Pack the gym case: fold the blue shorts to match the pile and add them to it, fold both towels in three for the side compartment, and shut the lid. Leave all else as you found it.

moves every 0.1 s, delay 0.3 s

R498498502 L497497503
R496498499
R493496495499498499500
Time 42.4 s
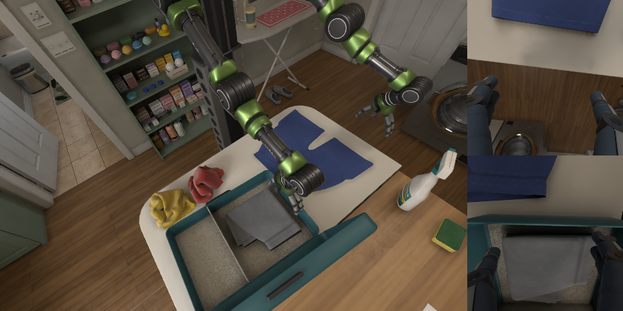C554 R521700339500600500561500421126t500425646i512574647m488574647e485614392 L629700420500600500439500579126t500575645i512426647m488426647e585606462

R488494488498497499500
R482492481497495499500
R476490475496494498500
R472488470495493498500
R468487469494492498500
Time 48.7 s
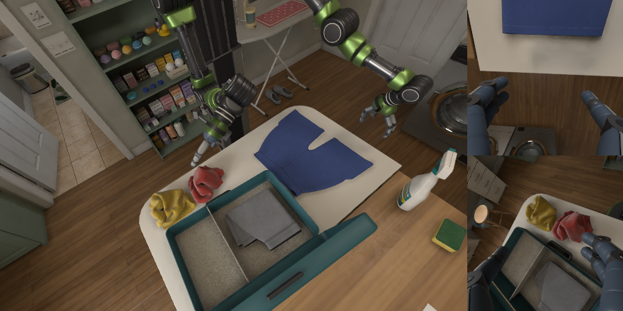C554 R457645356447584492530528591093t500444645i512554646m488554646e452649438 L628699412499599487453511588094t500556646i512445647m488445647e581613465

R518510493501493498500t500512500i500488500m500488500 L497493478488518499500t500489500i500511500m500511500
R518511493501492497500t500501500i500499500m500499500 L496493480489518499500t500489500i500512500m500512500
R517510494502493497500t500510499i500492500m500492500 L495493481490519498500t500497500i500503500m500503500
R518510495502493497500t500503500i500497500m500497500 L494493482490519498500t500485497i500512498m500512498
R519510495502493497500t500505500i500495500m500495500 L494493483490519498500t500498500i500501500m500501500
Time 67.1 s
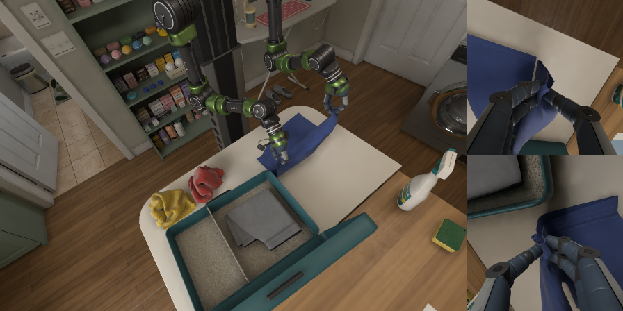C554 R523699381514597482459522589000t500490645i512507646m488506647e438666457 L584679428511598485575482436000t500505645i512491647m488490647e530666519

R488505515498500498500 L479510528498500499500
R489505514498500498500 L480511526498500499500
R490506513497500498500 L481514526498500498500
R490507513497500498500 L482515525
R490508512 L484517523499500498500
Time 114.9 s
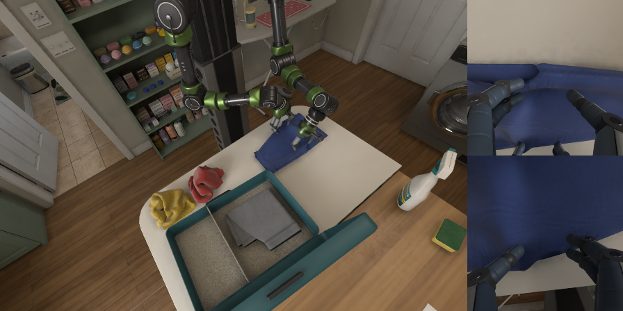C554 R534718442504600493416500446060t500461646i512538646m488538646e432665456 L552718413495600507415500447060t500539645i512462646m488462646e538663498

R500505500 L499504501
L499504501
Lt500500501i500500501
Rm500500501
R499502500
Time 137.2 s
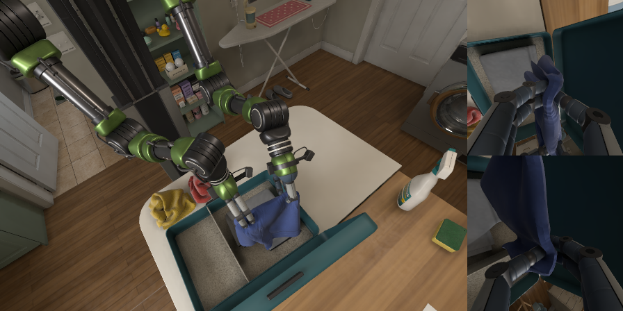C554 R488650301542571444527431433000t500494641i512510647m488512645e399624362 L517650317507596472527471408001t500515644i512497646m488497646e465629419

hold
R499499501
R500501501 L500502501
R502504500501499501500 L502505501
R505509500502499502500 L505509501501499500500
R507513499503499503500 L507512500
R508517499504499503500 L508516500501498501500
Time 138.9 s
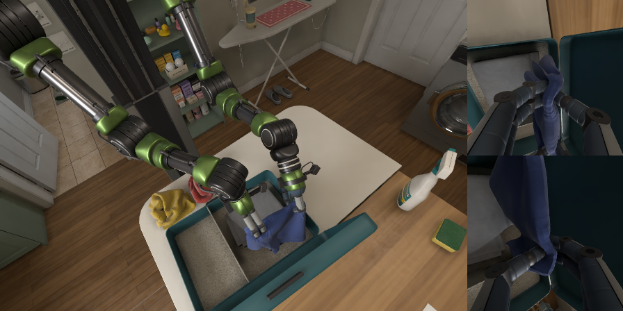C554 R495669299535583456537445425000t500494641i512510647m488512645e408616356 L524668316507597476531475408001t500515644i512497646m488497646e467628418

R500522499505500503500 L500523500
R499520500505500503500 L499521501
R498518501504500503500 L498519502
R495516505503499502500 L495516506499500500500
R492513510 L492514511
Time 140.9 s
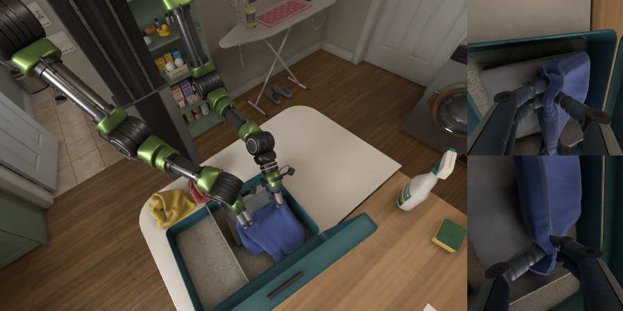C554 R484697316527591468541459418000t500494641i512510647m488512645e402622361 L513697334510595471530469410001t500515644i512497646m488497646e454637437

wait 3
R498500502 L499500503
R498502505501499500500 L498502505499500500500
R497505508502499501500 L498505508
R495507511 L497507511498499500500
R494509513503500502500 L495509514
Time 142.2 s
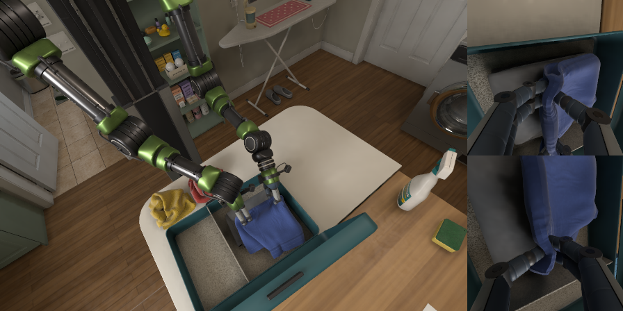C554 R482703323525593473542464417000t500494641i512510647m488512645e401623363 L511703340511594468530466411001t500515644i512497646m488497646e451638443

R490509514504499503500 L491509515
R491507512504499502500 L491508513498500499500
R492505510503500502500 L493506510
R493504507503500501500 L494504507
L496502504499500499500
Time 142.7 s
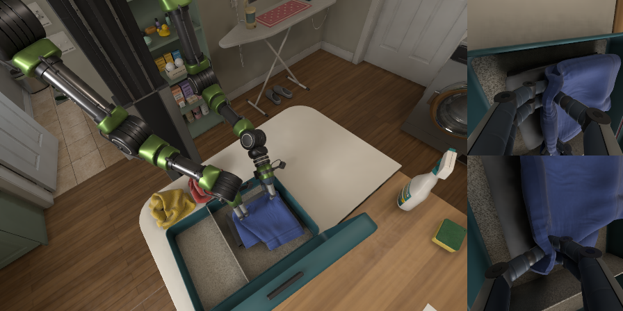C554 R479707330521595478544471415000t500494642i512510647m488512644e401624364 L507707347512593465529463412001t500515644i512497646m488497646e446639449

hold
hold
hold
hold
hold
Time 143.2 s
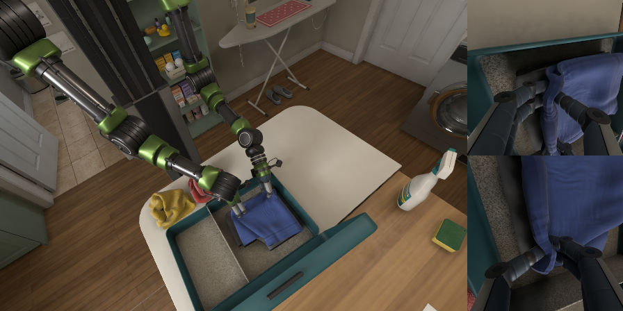C554 R478709331521596480544473414000t500494642i512510647m488512644e400624365 L506709348513592464529462412001t500515644i512497646m488497646e445639451

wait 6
Rt500523486i500474486m500481491 Li500523487m500524486
Rt500512493i500485492m500490495 Lt500480490i500511493m500512493
Rt500491501i500505498m500506500 Lt500500498i500489499m500490499
Rt500478504i500518500m500516502 Lt500514501i500476501m500476501
Rt500476504i500520500m500518502 Lt500517502i500474501m500474501
Rt500478503i500518501m500515502 Lt500518502i500478501m500477500
Rt500492501i500508501m500506501 Lt500507501i500491500m500490500
Rt500499500i500502500 Lt500501500i500498500m500498500
Ri500499500 Li500502500
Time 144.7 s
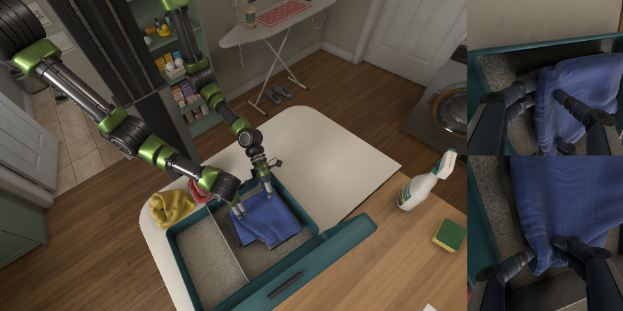C554 R477709331520596481544473414040t500471646i512528646m488528646e400624365 L506709349513592464529462412040t500529645i512472647m488473647e445639451

Rt500504499i500496499m500497499 Lm500502500
Rt500508498i500493499m500494499
Rt500508498m500493499
Rt500505499m500496499
Rm500497500
Rt500500501 L499498501
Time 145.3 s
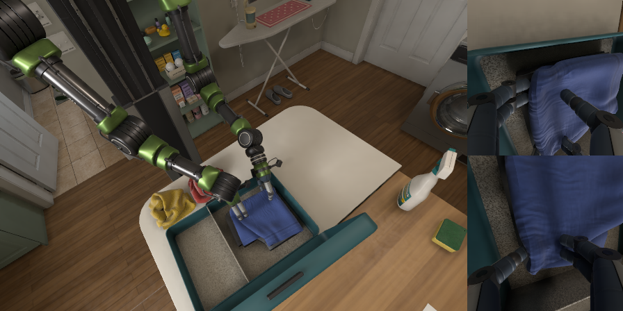C554 R477709331520596481544473414036t500473645i512526646m488526646e400624365 L506709349513592464529462412043t500531645i512471646m488470647e445639451

R499496500499500500500t500499501m500500501 L500495501
R499491499498500499500 L500491500
R499485499497500499500 L501486500
R499481498497501498500t500494501i500506501m500506501 L501481500
R498477498496501497500m500506500 L502476501502500501500
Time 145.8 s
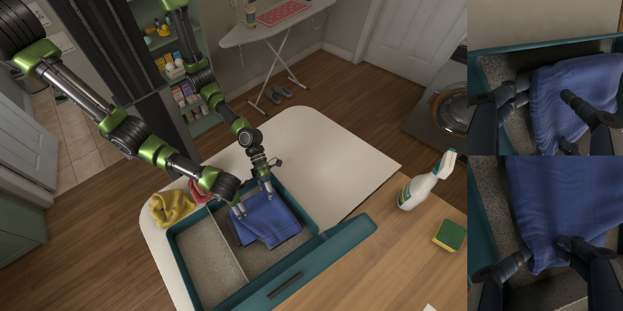C554 R477708331521596480544472415031t500475645i512523646m488523646e399624365 L506707349513592464529462412043t500530645i512471646m488471647e445639452

R496475498495500497500 L502473502504500503500
R495473498493500496500i500502500 L502471503507500504500
R494474498493500496500 L502471505508500505500
R493475497493500495500 L503472507509500505500
R493475497493500495500 L503472509509500505500
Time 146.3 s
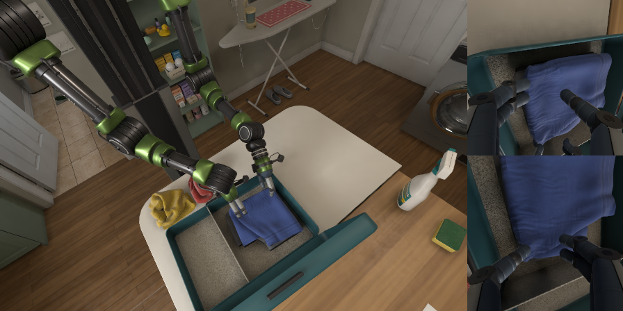C554 R477697330525593472542464417042t500470646i512529647m488529647e394628368 L507696349510595469530467410043t500530645i512471646m488471647e445639452

R491476497493500496500 L502472511509500505500
R491477497492500496500 L501472511509500505500
R491479497493500496500 L501475512508500505500
R491483497494500496500 L501478511507500505500
R493486498496500497500 L501483509506500504500
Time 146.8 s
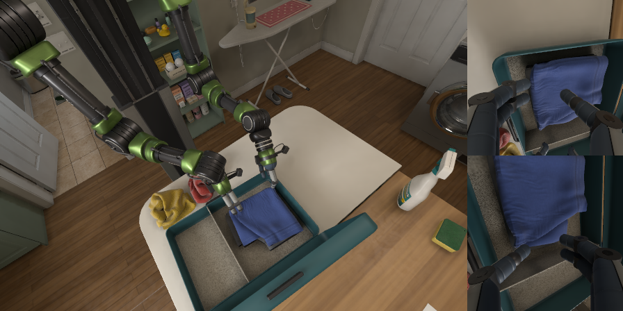C554 R474687328530588463540453421042t500470646i512529646m488529647e386632372 L509685353503598481532481407043t500530645i512471646m488471647e448638448

R494491498497500498500 L500488507
R496494499
L499497502
L499499501501500500500
hold
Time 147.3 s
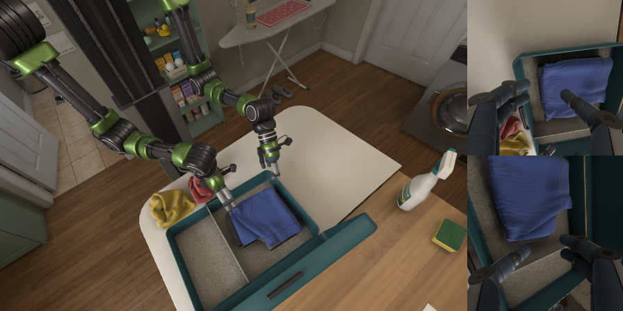C554 R471681327534584458538447424042t500470646i512529646m488529647e382634375 L509679357499599489533490406043t500530645i512471646m488471647e450638446

hold
R495499501500502499500t500495500i500505500m500505500 L495499501499501500500t500505500i500495500m500495500
R490498502501504498500t500487500i500513500m500513500 L490499502499502500500t500514500i500486500m500487500
R483497503503508497500t500479500i500521500m500521500 L483499504499504499500t500521500i500478500m500479500
R477496504504510496500t500480500i500520500m500520500 L478499506499505498500t500519500i500480500m500480500
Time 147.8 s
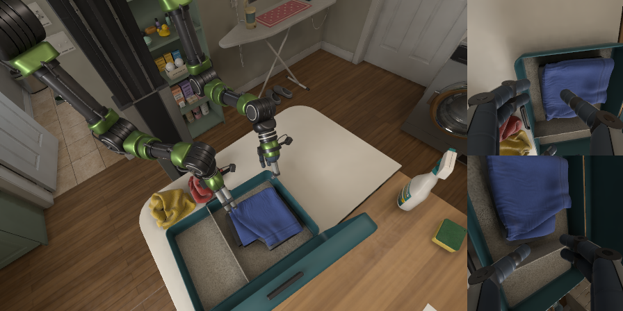C554 R471681327534584457536447424046t500468646i512530647m488531647e381634375 L509679357498599489532490406046t500532645i512469646m488469647e450638446

R471495505506513495500i500514500 L472500508498506498500
R467495506506514494500 L469500508498507498500t500506500
R466495506507516494500 L467500508498508498500
R465495506506516494500 L467500509498508499500
R466494506507516494500 L467501509498508499500
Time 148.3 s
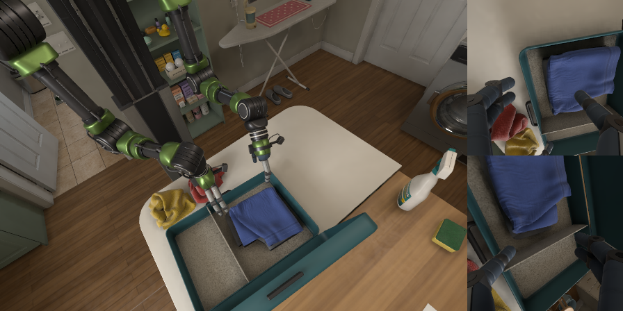C554 R461680329532585458521450416088t500446646i512552647m488552647e372637379 L500679359500599487525487404088t500553646i512448647m488448647e444639452

R465495506506516494500 L467501509498508498500
R465495506507516493500 L467501508498508498500
R465495506506516493500 L467500509497508498500
R465494506507516493500 L467500509497508499500
R466494506506516494500 L466500509498508499500
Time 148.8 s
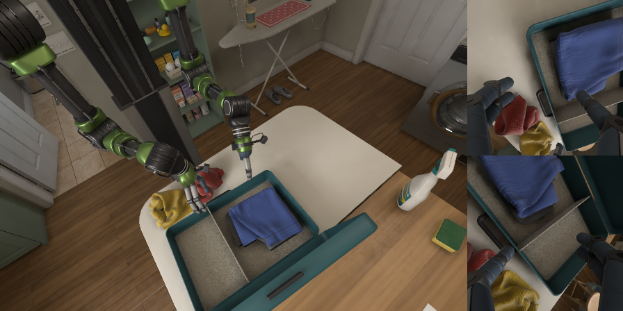C554 R446678332530586458495458409090t500446646i512552647m488553647e357639386 L485679363501599484512484402090t500554646i512447647m488447647e438638463

R466495506507516494500 L467500508498508498500
R466495506506516494500 L467500508498508498500
R465495506506515494500 L467501509498508498500
R465495507506515494500 L467501509498508498500
R465495507507516494500 L467500509498508498500
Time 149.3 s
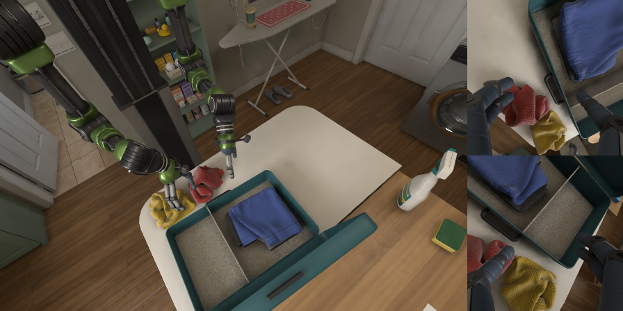C554 R431675334529587460469469410090t500446646i512552647m488553647e345638396 L471679367502598480500480402090t500554646i512447647m488447647e434636473

R466495506507516494500 L468500509497508499500
R469495506506515494500 L470500508497507499500
R472496505505513495500 L473501508498507499500
R478497504504510496500 L479500506499505499500
R484498502503507497500 L485500504499504499500
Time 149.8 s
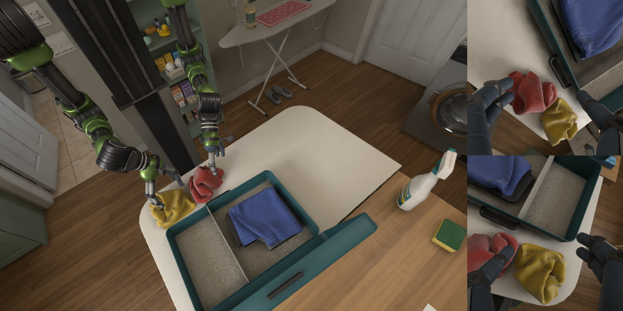C554 R416673337528588462446482418090t500446646i512552647m488553647e337634410 L457680371502597477488477403090t500554646i512447647m488447647e435634484

R491499502 L492500502
R496499501500502500500
L499500500
hold
R500500500
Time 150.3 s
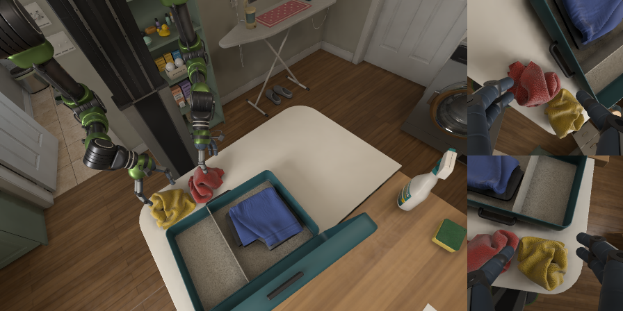C554 R409672339528588463437488424090t500446646i512552647m488553647e335632417 L451680373502597475482476405090t500554646i512447647m488447647e436632488

hold
hold
R500500500
R501500500 L500500500
hold
hold
R500500500
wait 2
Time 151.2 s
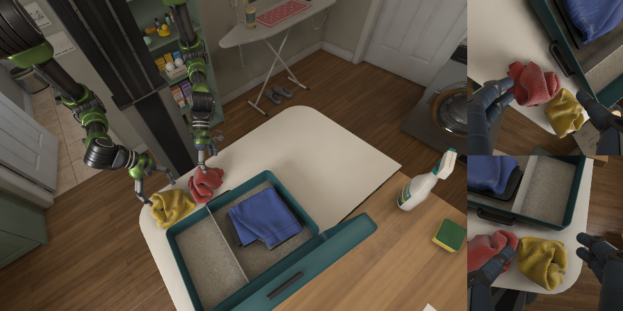C554 R410673338528588462437487424090t500446646i512552647m488553647e335632417 L451680372502597475482476405090t500554646i512447647m488447647e437632488

L501501501501503500500t500492500i500508500m500508500
L501502500501506499500t500489500i500512500m500512500
L503505500502510498500t500489500i500512500m500512500
L503506499502513498500t500489500i500512500m500512500
L504509500503517498500t500489500i500512500m500512500
L504510500504519497500t500488500i500512500m500512500
L504511500504521497500t500488500i500512500m500512500
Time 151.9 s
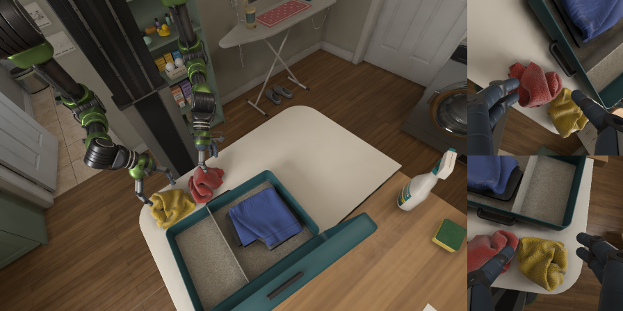C554 R410673338528588462437487424090t500446646i512552647m488553647e335632417 L452681372501597477472478406066t500543646i512459647m488459647e435633485

L504511499504522496500t500494500i500503500m500504500
L504512499504522497500t500490498i500507499m500508499
L503512499504521497500t500496500i500503500m500503500
L502513500504521497500t500490497i500507498m500507498
L502513500504521496500t500480493i500516496m500516496
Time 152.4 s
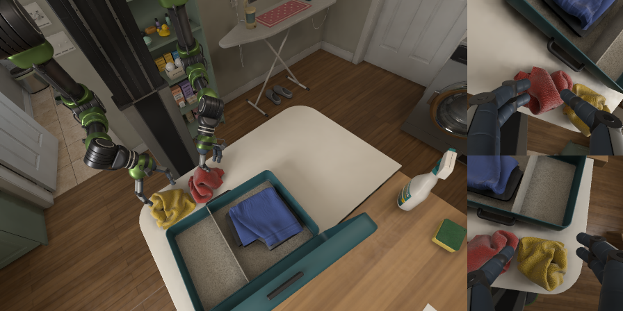C554 R410673338528588462437487424090t500446646i512552647m488553647e335632417 L453686372500598482446485417041t500529646i512472647m488472647e435636477

L502513501504521496500t500497500i500503500m500503500
L501513501504521497500t500492498i500508499m500508499
L501514500504521498500t500511504i500494502m500493502
L500514500504522498500
L500515500504522499500i500494502
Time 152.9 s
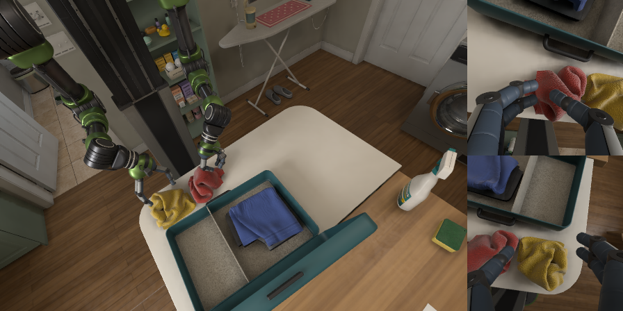C554 R410673338528588462437487424090t500446646i512552647m488553647e335632417 L454692372500599488422493438015t500514642i512483645m488483645e437637469

L500515501504522499500m500497501
L500516501504521499500
L499516501503522499500
L499517501503522500500
L499516501503521500500
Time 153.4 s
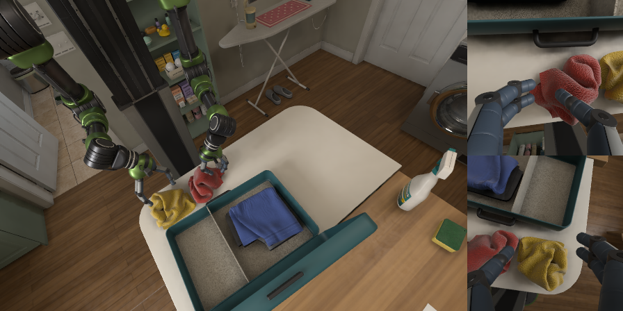C554 R410673338528588462437487424090t500446646i512552647m488553647e335632417 L455698372500600494406498467029t500523645i512478647m488477646e440639461

L499516501503519499500
L499514502503517499500
L499511502502514499500
L499508501502510500500
L499504501501506500500
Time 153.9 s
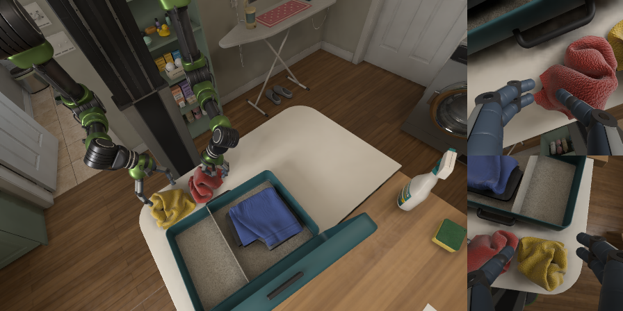C554 R410673338528588462437487424090t500446646i512552647m488553647e335632417 L454706372500600498400500498029t500524645i512477647m488477647e443639454

hold
hold
hold
L500507501
L501513501
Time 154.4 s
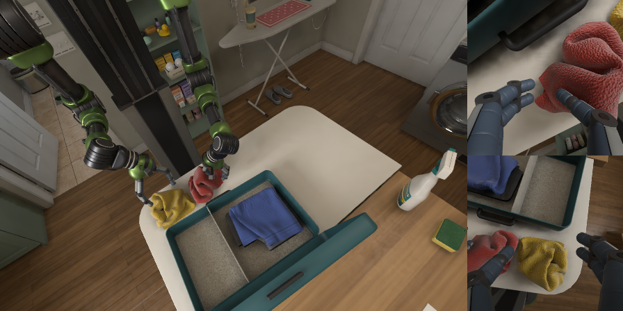C554 R410673338528588462437487424090t500446646i512552647m488553647e335632417 L454709373500600500401500510029t500524645i512477647m488477647e444639451

L502518500
L502519500
L502519500
L502518500
L501512501
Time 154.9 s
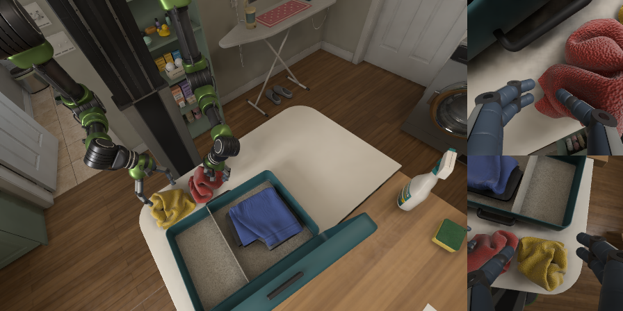C554 R410673338528588462437487424090t500446646i512552647m488553647e335632417 L455715373500600500401500510029t500524645i512477647m488477647e445639450

hold
hold
hold
hold
Lt500501501
